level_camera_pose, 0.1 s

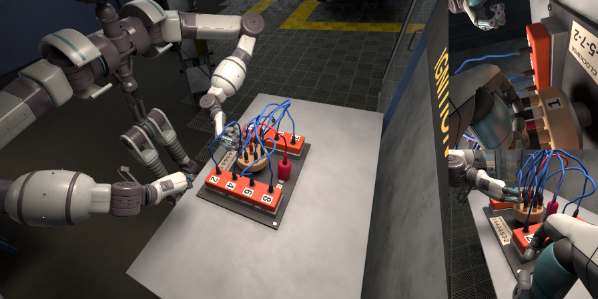R -263 683 506, -8 89 46, 94 -8 32, 7, tips 25 39 133, 26 77 135, 8 55 93. L -12 669 692, 84 34 -41, 39 13 91, 0, tips 21 -46 132, 27 -74 134, 9 -56 78. Base. Camera 807, -10 70 70, 99 14 0
R434671377492589546594492532007t500500500i500500500m500500500 L497667423584534459539513591000t500500500i500500500m500500500 B500500500

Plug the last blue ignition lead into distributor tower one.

Ri500501500m501500501 L497667424584535459539513591000t500499499i500502499
